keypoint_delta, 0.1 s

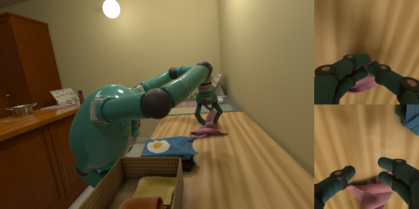R 208 246 749, 7 99 12, -95 3 32, 32, tips 0 -25 146, 12 24 147, -12 24 146. L 305 257 1039, 4 99 -15, 99 -6 -14, 0, tips 0 9 146, 12 -4 146, -12 -5 147. Base. Camera 1156, -2 18 98, 99 12 0

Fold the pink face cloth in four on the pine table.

R500500500504500499496501501t500499500i500500500m500501500 L507525524498498491489498493t500483491i500512494m500514493 B500500500
